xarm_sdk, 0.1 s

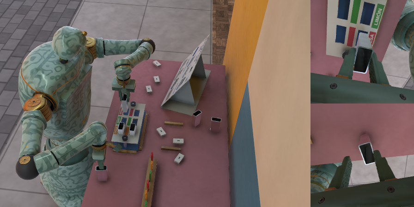R 406 -286 944, 0 1 -100, 31 -95 -1, 42. L 363 84 986, -1 1 -100, -98 -21 1, 25. Base. Camera 918 -1088 2244, -22 67 -71, 95 33 1
right.set_servo_cartesian([405.5, -285.7, 943.6, -179.3, 0.0, 18.0])
right.set_gripper_position(323)
left.set_servo_cartesian([363.3, 83.8, 985.8, 179.6, 0.6, -78.1])
left.set_gripper_position(192)
base.move(0.0, 0.0, 0.0)

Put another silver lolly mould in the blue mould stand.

right.set_servo_cartesian([406.3, -298.0, 941.7, -179.8, 0.0, 23.0])
left.set_servo_cartesian([363.4, 84.4, 984.7, 180.0, 0.3, -78.4])
left.set_gripper_position(11)
base.move(-0.1, 0.0, 0.0)
